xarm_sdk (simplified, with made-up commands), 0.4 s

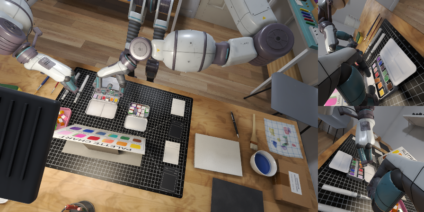R 646 -155 64, 4 20 -98, 20 96 21, 0, tips 30 54 100, 26 60 154, 8 54 93. L 623 -12 47, 53 7 -84, -17 99 -2, 14, tips 24 -34 133, 26 -81 135, 9 -54 92. Base. Camera 947 178 654, -49 5 -87, -21 96 17
right.set_servo_cartesian([646.2, -154.5, 63.6, 168.0, -0.2, 168.0])
right.set_gripper_position(0)
right.move_thumb(30.0, 54.3, 100.0)
right.move_index(25.8, 59.9, 153.7)
right.move_middle(8.2, 54.4, 93.3)
left.set_servo_cartesian([622.5, -12.0, 46.6, -178.7, 32.4, -169.8])
left.set_gripper_position(98)
left.move_thumb(24.5, -33.7, 133.1)
left.move_index(26.3, -81.3, 135.1)
left.move_middle(8.9, -54.3, 92.5)
base.move(0.0, 0.0, 0.0)

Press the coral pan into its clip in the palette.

right.set_servo_cartesian([633.5, -81.1, 61.7, 168.1, -0.2, 165.4])
right.move_thumb(29.2, 55.2, 99.9)
right.move_index(25.7, 59.2, 153.8)
right.move_middle(8.0, 54.0, 93.9)
left.set_servo_cartesian([584.0, 62.0, 86.7, -177.4, 19.8, -159.1])
left.set_gripper_position(64)
left.move_thumb(24.4, -37.5, 132.7)
left.move_index(25.8, -79.1, 135.1)
left.move_middle(8.9, -54.5, 92.9)
base.move(0.0, -0.1, 0.0)
